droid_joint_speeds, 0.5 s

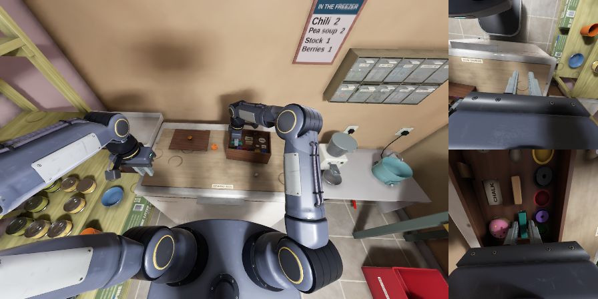R joints -15 62 5 64 -28 64 -51, 589 -47 90, 0 -3 -100, -99 12 0, 22. L joints -1 -10 -3 121 -22 70 5, 292 289 262, 0 0 -100, 1 100 0, 20. Torso joints 581. Base. Head 2 53. Camera 46 4 737, 60 2 -80, 4 -100 0

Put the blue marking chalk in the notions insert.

[-0.01, -0.07, 0.01, 0.02, 0.01, 0.06, -0.01, 0.80, 0.00, 0.00, 0.00, 0.00, 0.00, 0.00, 0.00, 0.82, 0.000, 0.000, 0.000, 0.000, 0.00, 0.00]
